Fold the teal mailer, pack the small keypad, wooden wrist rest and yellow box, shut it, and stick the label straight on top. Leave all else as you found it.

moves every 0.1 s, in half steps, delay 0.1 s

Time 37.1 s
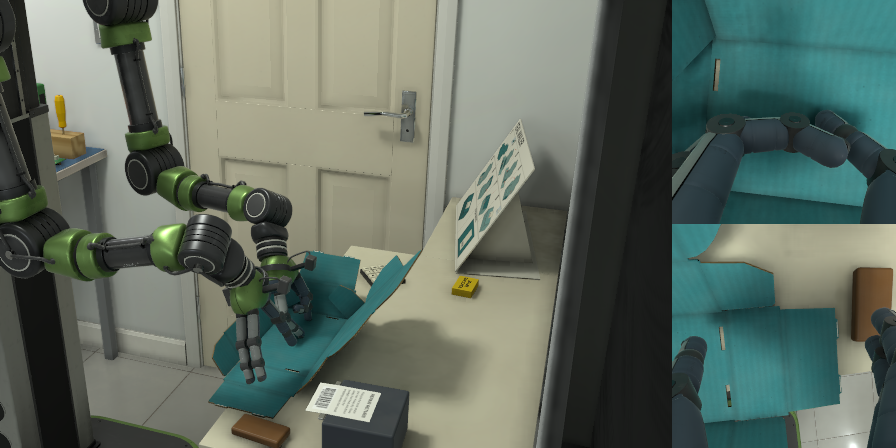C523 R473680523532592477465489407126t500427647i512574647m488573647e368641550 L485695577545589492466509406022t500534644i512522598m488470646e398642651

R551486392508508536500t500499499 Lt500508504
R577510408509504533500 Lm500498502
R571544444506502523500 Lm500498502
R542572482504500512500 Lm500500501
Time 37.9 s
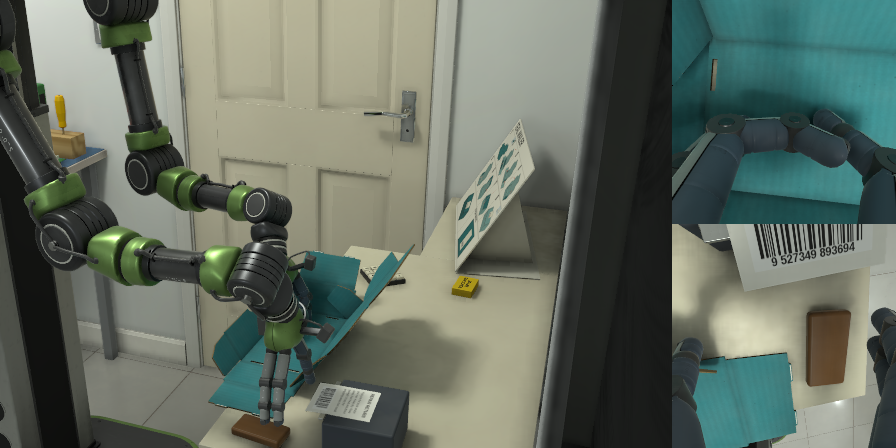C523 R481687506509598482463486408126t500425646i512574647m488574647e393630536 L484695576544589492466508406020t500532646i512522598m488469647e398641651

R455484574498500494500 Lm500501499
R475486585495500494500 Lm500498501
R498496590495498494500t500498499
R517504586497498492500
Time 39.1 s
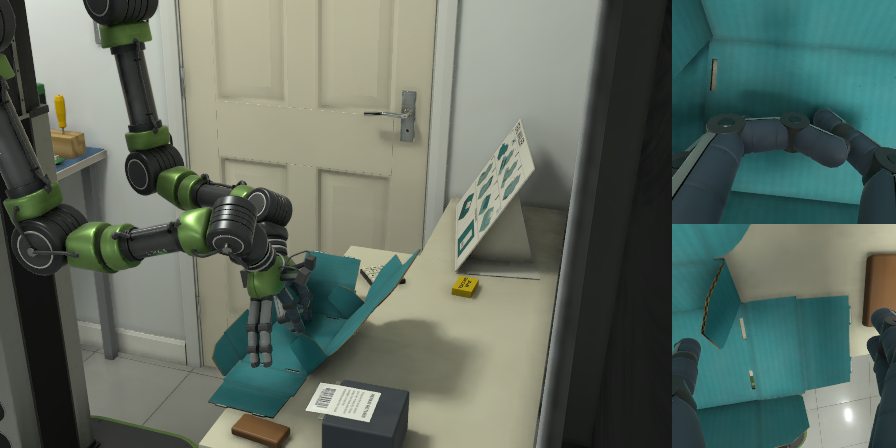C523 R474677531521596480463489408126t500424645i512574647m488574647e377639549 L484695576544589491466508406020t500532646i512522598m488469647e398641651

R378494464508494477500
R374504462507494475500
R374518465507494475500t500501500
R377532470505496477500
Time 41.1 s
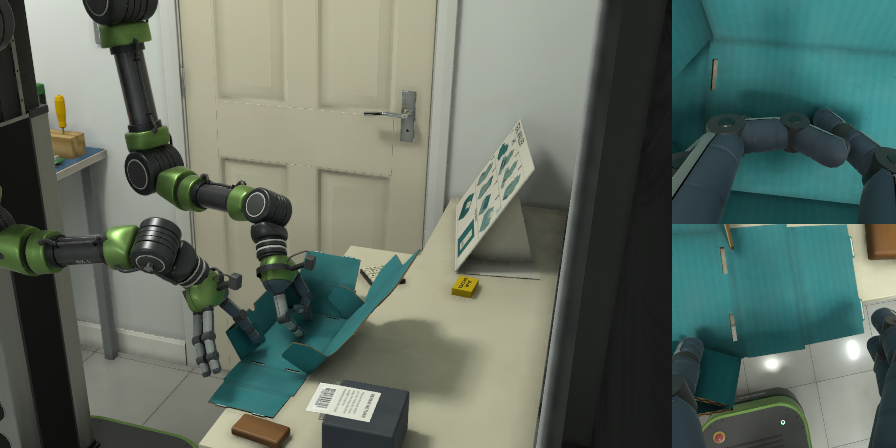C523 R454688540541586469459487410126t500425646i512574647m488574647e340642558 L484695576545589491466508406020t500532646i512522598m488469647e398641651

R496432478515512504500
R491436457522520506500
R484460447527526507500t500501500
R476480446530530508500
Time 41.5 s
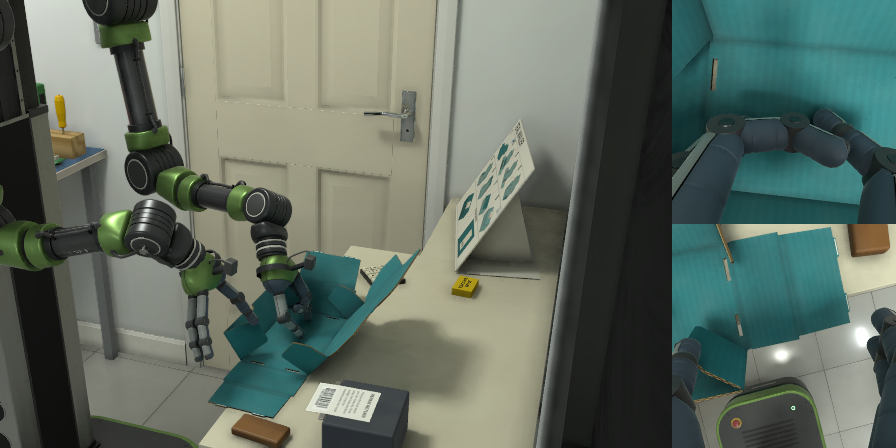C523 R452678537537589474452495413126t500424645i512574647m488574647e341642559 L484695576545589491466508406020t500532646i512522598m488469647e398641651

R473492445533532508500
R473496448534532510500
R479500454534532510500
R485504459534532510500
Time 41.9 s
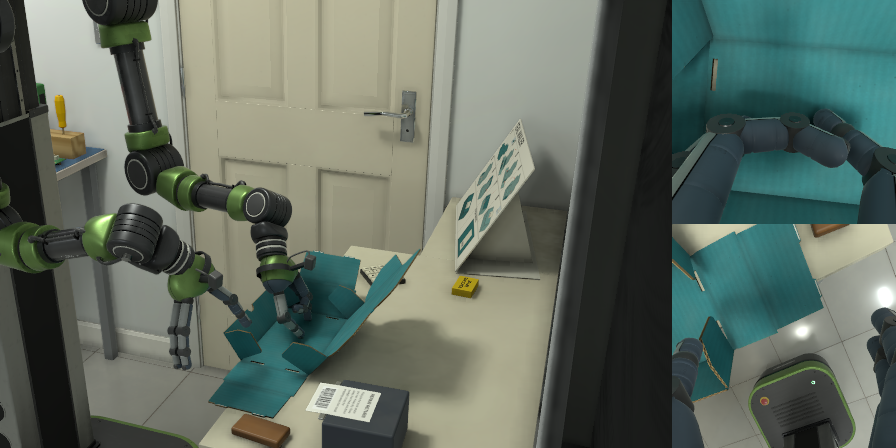C523 R447677529529595487436509423126t500425645i512574647m488574647e344643559 L484695576545589491466508406020t500532646i512522598m488469647e398641651

R494508467534532510500
R502512472534532510500
R509516479533532511500
R516518484531532509500
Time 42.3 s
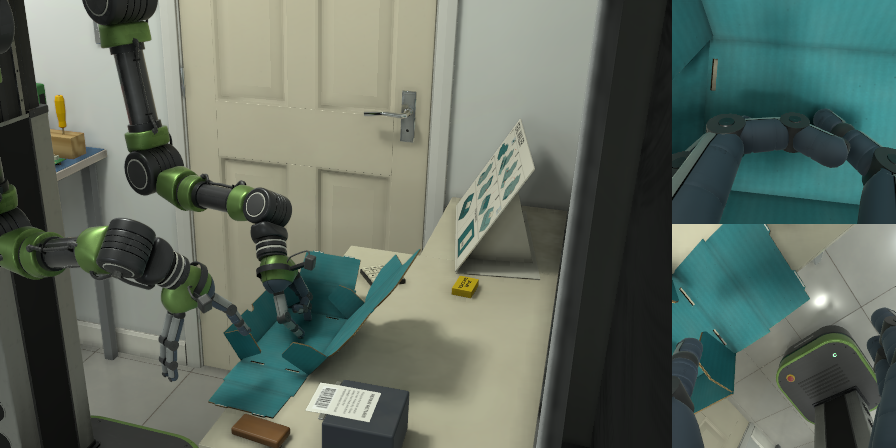C523 R446678523522597502422519440126t500425645i512574647m488574647e348643558 L484695576545589491466508406020t500532646i512522598m488469647e398641651

R522520489533532508500
R523520491533532508500
R524518492534532510500
R525516494534532510500
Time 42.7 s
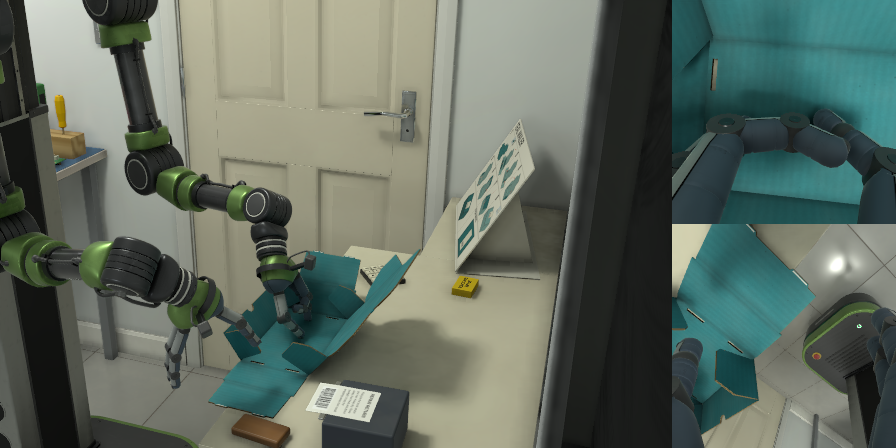C523 R449681522519597517411524460126t500425645i512574647m488574647e353643555 L484695576545589491466508406020t500532646i512522598m488469647e398641651

R526516496534532510500
R529516499533532508500
R529516506533532508500
R530516511533534508500
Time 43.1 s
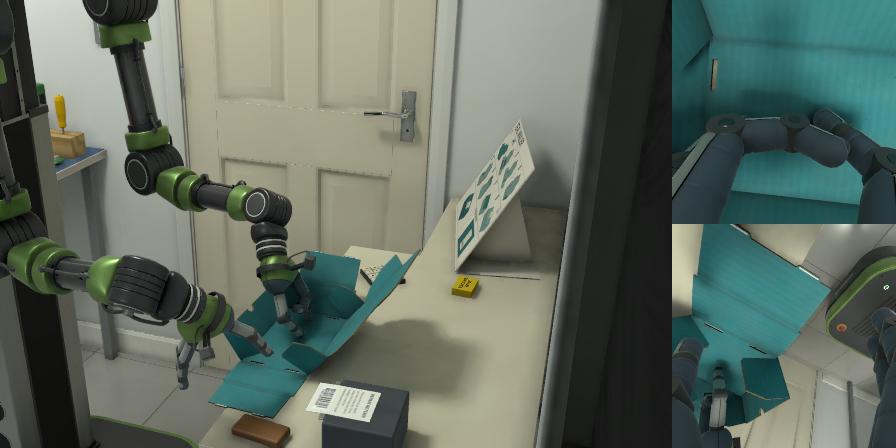C523 R454684522518593533405525483126t500425645i512574647m488574647e357643551 L484695576545589491466508406020t500532646i512522598m488469647e398641651

R532516517533534508500
R531518519533532508500
R532518521534532510500
R532518521533532508500
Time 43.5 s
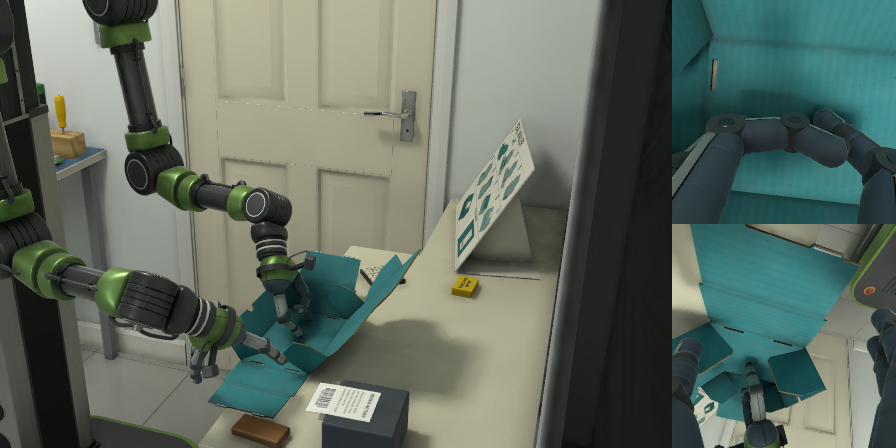C523 R459686525521585547402520507126t500425645i512574647m488574647e360642550 L484695576545589491466508406020t500532646i512522598m488469647e398641651

R526512516525524507500
hold
R505502504
hold
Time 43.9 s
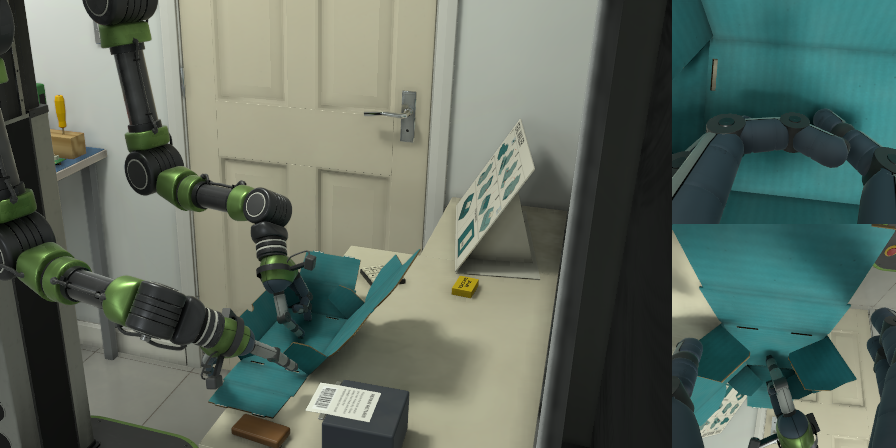C523 R463688528525579556403515522126t500425645i512574647m488574647e361642549 L484695576545589491466508406020t500532646i512522598m488469647e398641651

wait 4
R503502500
hold
R504502499
hold
R502502499
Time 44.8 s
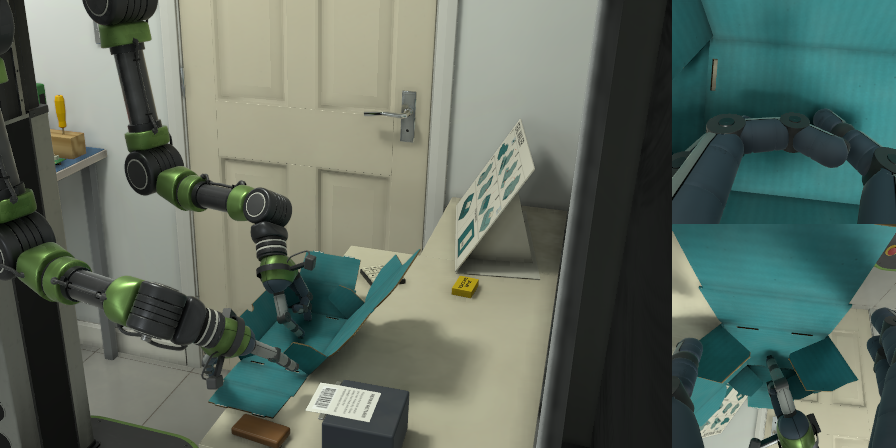C523 R463688528525579556404515522126t500425645i512574647m488574647e361642549 L484695576545589491466508406020t500532646i512522598m488469647e398641651

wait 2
Rt500499500i500501500m500501500
Rt500493497i500508497m500507497
Rt500483491i500517491m500517491
Rt500477485i500523485m500524485
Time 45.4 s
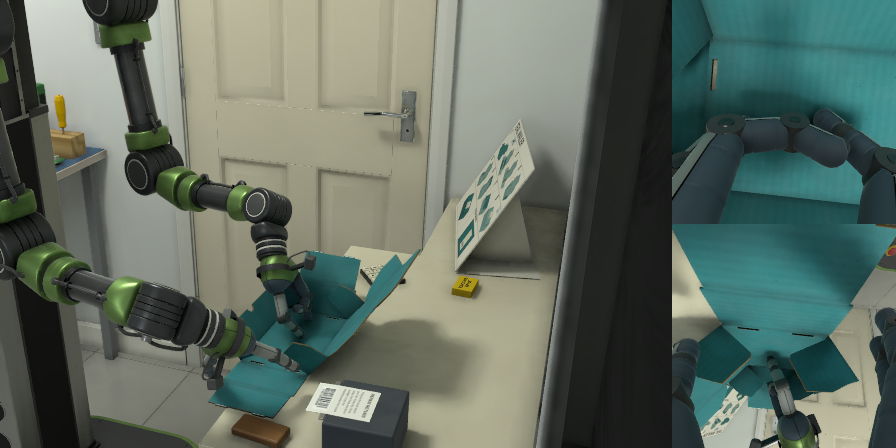C523 R463688528525579555404515522126t500421644i512578645m488578645e361642549 L484695576545589491466508406020t500532646i512522598m488469647e398641651

Rt500479485i500521485m500521485
hold
hold
Rt500498498
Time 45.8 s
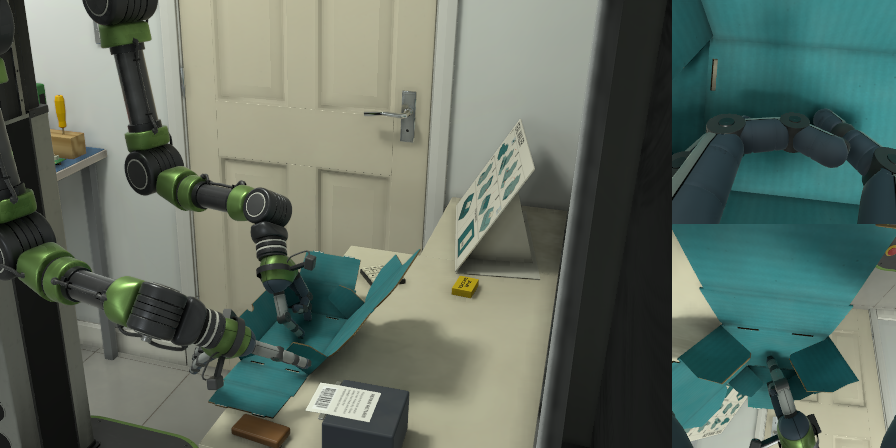C523 R463688528525579555404515522126t500398628i512601630m488600630e361642549 L484695576545589491466508406020t500532646i512522598m488469647e398641651

hold
R507510510503502500500
R521532532508508501500
R534556554512512503500
R545568569515514504500
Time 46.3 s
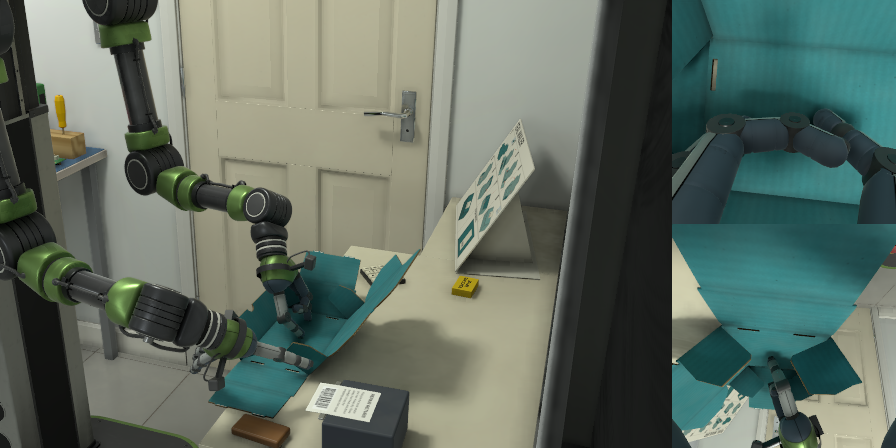C523 R464690530525579556404514523126t500397627i512602629m488602629e362642549 L484695576545589491466508406020t500532646i512522598m488469647e398641651

R544564572515514504500
R539546571
R529526561
R518512539
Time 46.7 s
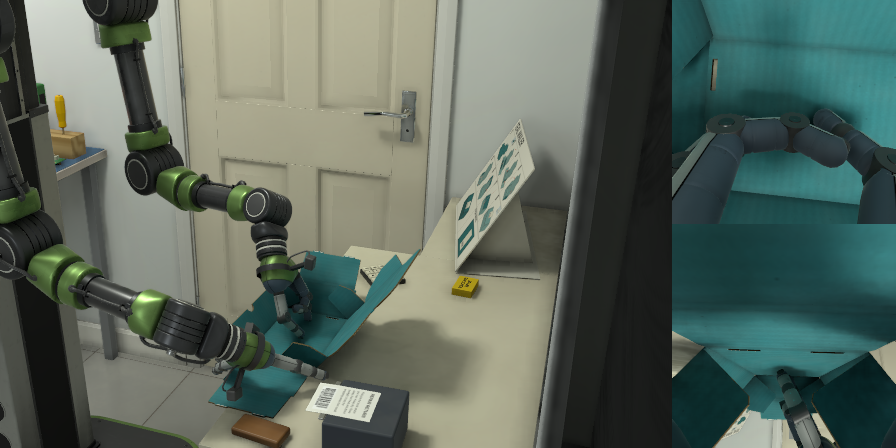C523 R471701542528574561406510531126t500397627i512602629m488602629e364642550 L484695576545589491466508406020t500532646i512522598m488469647e398641651

hold
hold
Rm500501499
Rt500502501
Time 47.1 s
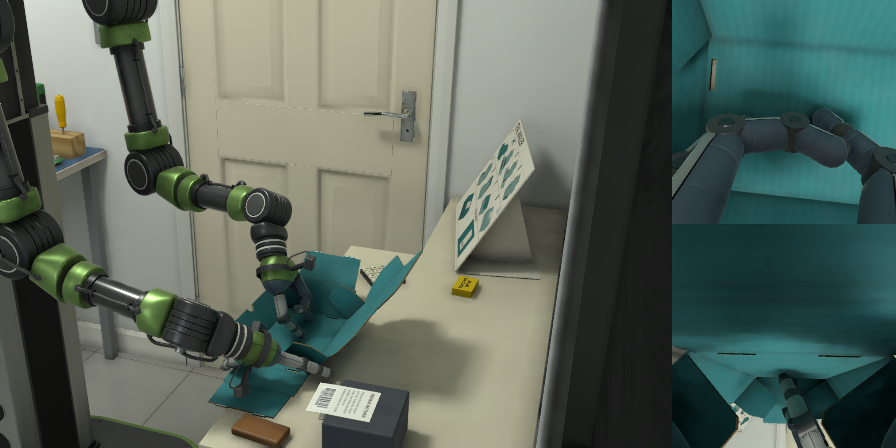C523 R473702546529574561406510533126t500396626i512602629m488602629e364642550 L484695576545589491466508406019t500531646i512522598m488469647e398641651

R502500506t500505504i500497502
R502494506504498499500t500513509i500488507m500501500
R503486508509498499500t500513509i500488507m500500501
R503478508515498497500t500513509i500488507m500499500
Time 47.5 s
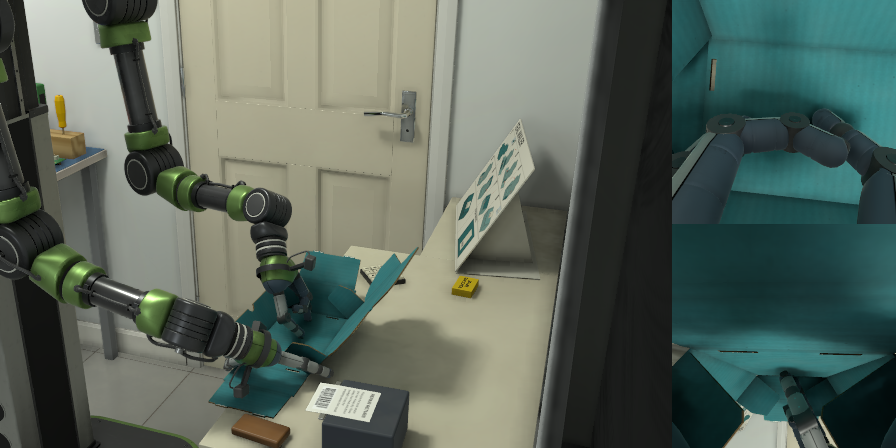C523 R474701546530572562406510534126t500402630i512595634m488603628e364642550 L484695576545589491466508406019t500531646i512522598m488469647e398641651

R500470507518496497500t500512509i500489508
R499466506518496497500t500511508i500488508
R498464504516496498500t500497498i500488508
R498468504515496497500i500487505
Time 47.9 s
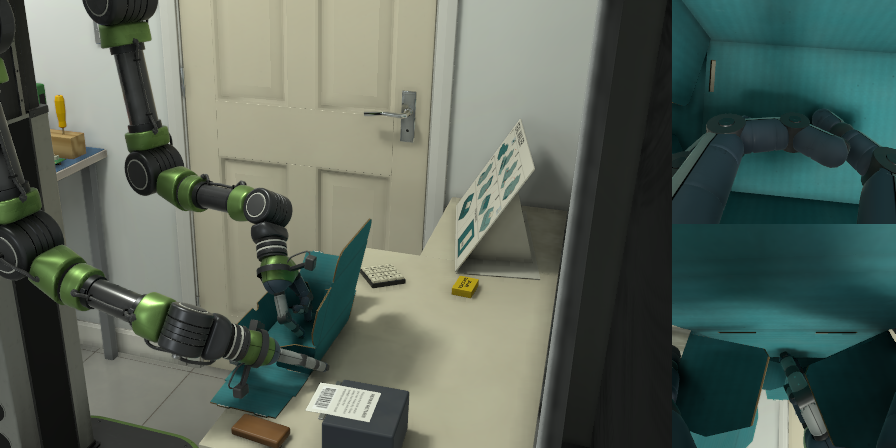C523 R474697546532565569407508535126t500412638i512581642m488599631e364642550 L485695576545589491466508406019t500531646i512522598m488469647e398642651

R498472501514498495500t500497497i500497501m500500501
R500478497510498497500t500519510i500496501m500494504
R499486496t500533515i500489504m500485510
R500494497t500541514i500477507m500478512
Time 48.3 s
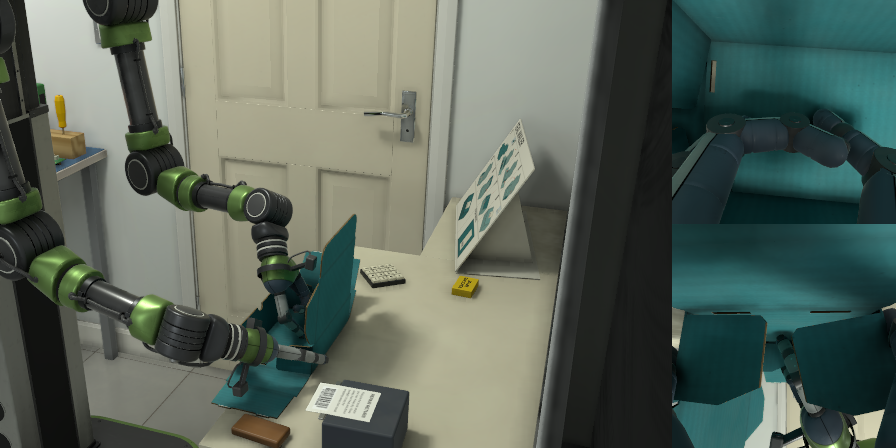C523 R473694546532559574406508534126t500415639i512577644m488596633e364642549 L485695576545589491466508406020t500532646i512522598m488469647e398641651

R498500501t500531509i500474507m500482510
R495504504t500538509i500463506m500475509
R494506505i500462506m500480506
Ri500460506m500484505
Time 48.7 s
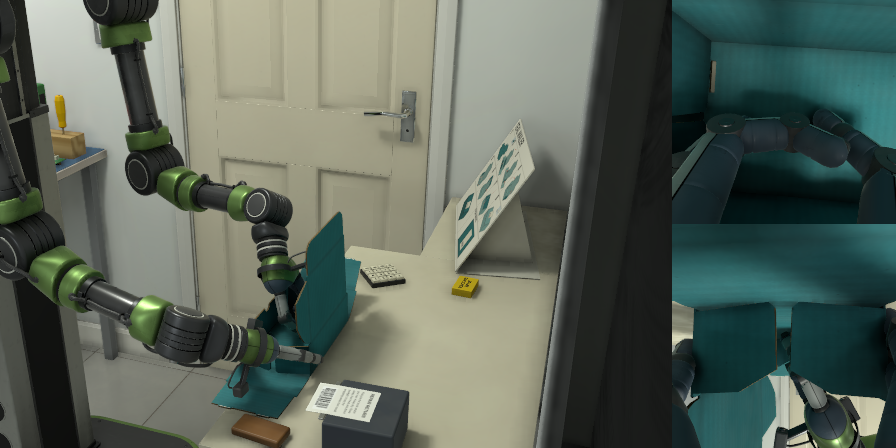C523 R474693545533558574407508536126t500425644i512575645m488575644e365642549 L485695576545589491466508406020t500532646i512522598m488469647e398641651

Rm500488504
hold
hold
L495500504
L496478505
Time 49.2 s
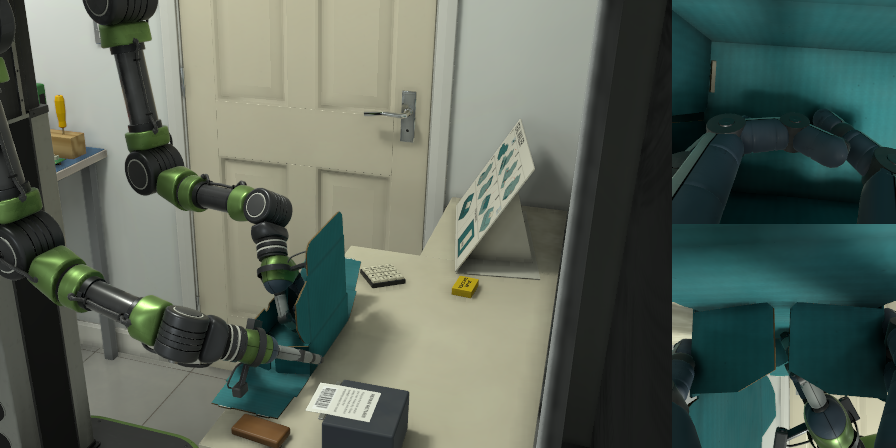C523 R474693545533558574407508536126t500424644i512575645m488574644e365642549 L485695576545589491466508406020t500532646i512522598m488469647e398641651

L497444507
L503412510
Rt500535508i500460506m500487504 L513396528
L524400547502498499500
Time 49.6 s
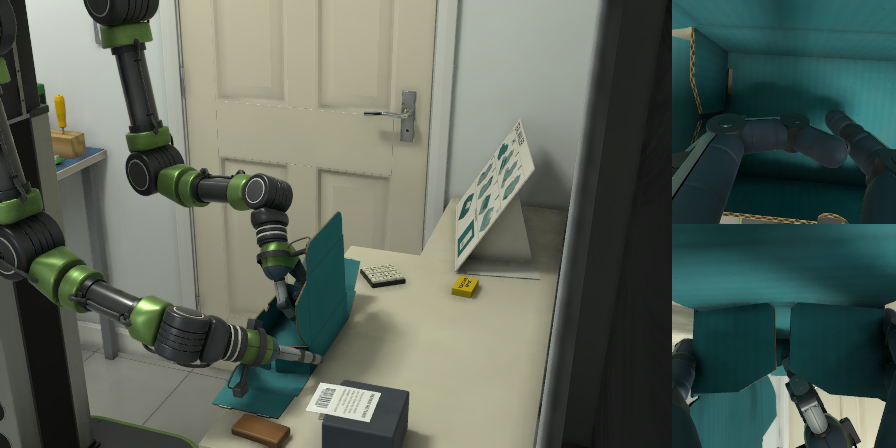C523 R474693545533558574407508535126t500424644i512575645m488574644e364642549 L485685577544589493466510406030t500542648i512522598m488469647e398642651

L535412566503498500500
L543428577
L552448586506498501500
Rt500534508i500459505m500487504 L560468590507498500500
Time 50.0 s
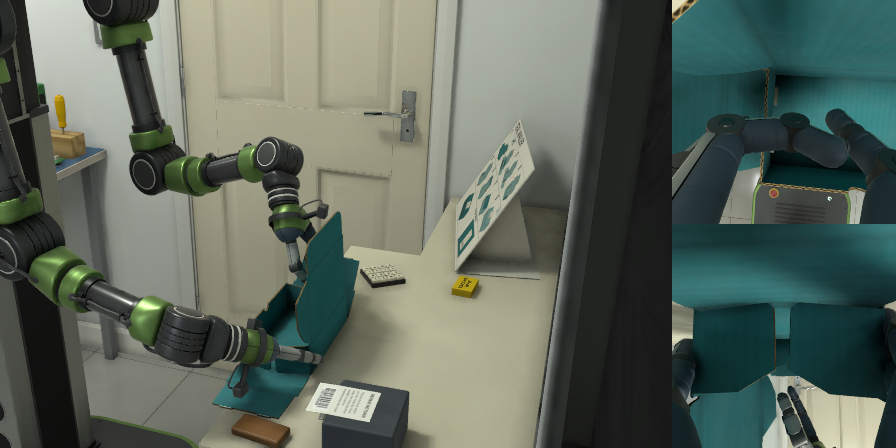C523 R474693545533558574407508535126t500424644i512575645m488574644e365642549 L491671588544589494467511406030t500542648i512522598m488469647e401641651

L569486589506498501500
L578496577501500502500
L581502545494500502500
L583506509488500504500
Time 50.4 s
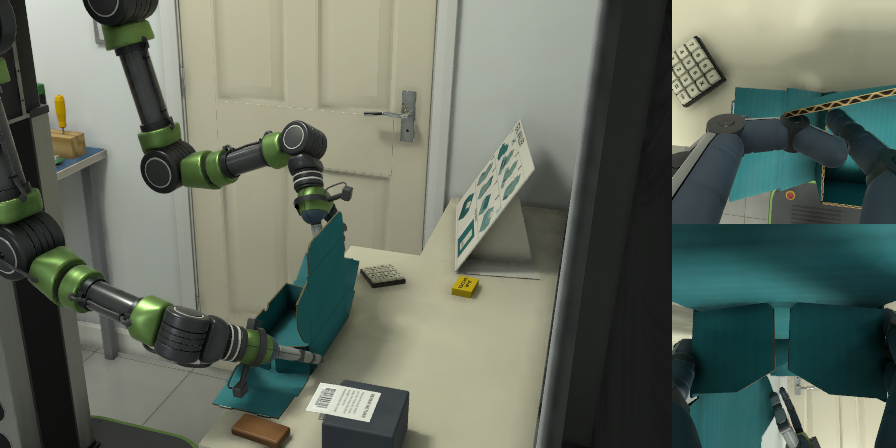C523 R474693545533558574407508535126t500424644i512574645m488574644e365642549 L503668602544590496467512406030t500542648i512522597m488469647e407640652

L573506482482500506500t500501501
Rt500533508m500486504 L562504473480498507500t500502501
L539502479t500505501
R495508504498496501500 L516500491491498501500t500506501
